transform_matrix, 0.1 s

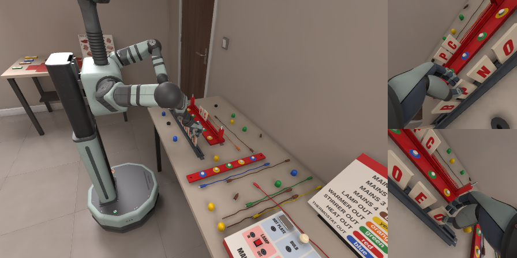R 458 -252 80, 0 -1 -100, 100 0 0, 13, tips 13 26 105, 20 52 106, 6 52 105, -8 34 55. L 464 10 77, 1 0 -100, -100 0 -1, 13, tips 13 -25 104, 20 -51 106, 5 -51 106, -9 -34 55. Base. Camera 93 -955 714, 36 72 -60, 91 -40 7
right matrix: 0.000 1.000 0.002 0.458 1.000 0.000 -0.006 -0.252 -0.006 0.002 -1.000 0.080; gripper: 0.013; thumb: 0.013 0.026 0.105; index: 0.020 0.052 0.106; middle: 0.006 0.052 0.105; ring: -0.008 0.034 0.055
left matrix: 0.000 -1.000 0.011 0.464 -1.000 0.000 -0.002 0.010 0.002 -0.011 -1.000 0.077; gripper: 0.013; thumb: 0.013 -0.025 0.104; index: 0.020 -0.051 0.106; middle: 0.005 -0.051 0.106; ring: -0.009 -0.034 0.055
base: 0.000 0.000 0.000

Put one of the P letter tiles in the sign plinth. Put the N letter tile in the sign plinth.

right matrix: -0.001 1.000 0.003 0.458 1.000 0.001 -0.006 -0.251 -0.006 0.003 -1.000 0.068; gripper: 0.004; thumb: 0.013 0.031 0.105; index: 0.020 0.046 0.106; middle: 0.006 0.046 0.105
left matrix: 0.003 -1.000 0.011 0.464 -1.000 -0.003 0.001 0.010 -0.001 -0.011 -1.000 0.063; gripper: 0.005; thumb: 0.013 -0.029 0.104; index: 0.020 -0.045 0.105; middle: 0.005 -0.045 0.105
